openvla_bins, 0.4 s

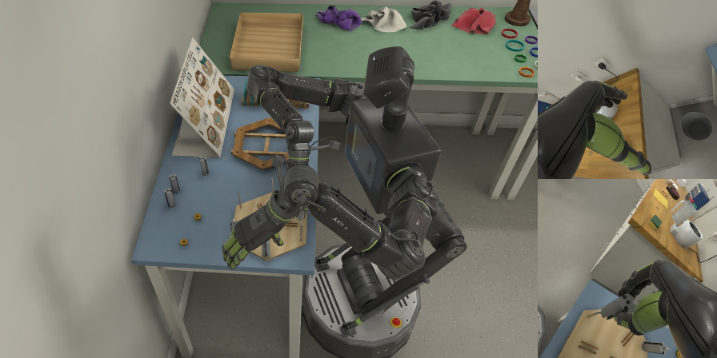R 100 74 1477, 3 67 75, -8 75 -66, 20, tips 15 28 125, 24 63 126, 6 63 126, -10 43 56, -22 42 51. L -33 155 1098, 4 66 75, 96 -22 14, 96, tips 15 12 123, 21 -106 124, 4 -106 125, -13 -107 122, -28 -104 102. Base. Camera 2207, -3 -67 -75

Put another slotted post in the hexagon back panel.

128 133 133 127 133 126 13 128 128 128 128 128 128 128 128 128 128 128 128 128 128 128 128 128 128 128 128 128 255 128 128 128 128 128 128 128 128 128 128 128 128 128 128 128 128 128 128
